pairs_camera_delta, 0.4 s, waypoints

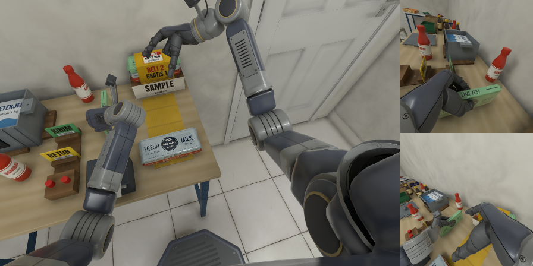R -120 -203 558, -55 76 34, -66 -65 38, 96, tips 15 -12 123, 24 102 126, 6 106 125, -10 40 66, -22 39 60. L -347 -75 708, -20 -18 96, 96 -24 16, 19, tips 15 -27 124, 21 -61 125, 4 -62 125, -12 -62 121, -28 -60 110. Base. Head -18 56. Camera 613, 0 -56 -83

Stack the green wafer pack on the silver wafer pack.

R: position x=+2 y=-2 z=-4 rotation rx=+2.1 ry=-0.4 rz=-0.6 thumb thumb_x=+0 thumb_y=+0 thumb_z=+0 index index_x=+0 index_y=+4 index_z=-1 middle middle_x=+0 middle_y=+0 middle_z=+0 ring ring_x=+0 ring_y=+0 ring_z=+1 little little_x=+0 little_y=+0 little_z=+0 | L: position x=+11 y=-11 z=-22 rotation rx=+0.6 ry=+4.0 rz=+0.1 grip=-16 thumb thumb_x=+1 thumb_y=-12 thumb_z=-3 index index_x=+0 index_y=+7 index_z=-2 middle middle_x=+0 middle_y=+3 middle_z=-1 ring ring_x=+0 ring_y=+0 ring_z=+0 little little_x=+0 little_y=+3 little_z=-1 | base forward=+0 left=+0 turn_left=+0.0 | head pan=+0.1 tilt=-0.1
